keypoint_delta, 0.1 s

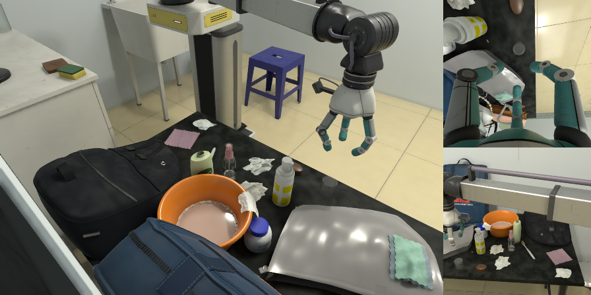R 270 422 509, 2 100 -7, 99 -1 14, 52, tips 0 -34 147, 29 17 147, -30 17 147. Camera 1343, -2 64 77, 100 3 0

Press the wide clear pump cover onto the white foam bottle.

R500507500500501500500501500t500500500i500500500m500500500
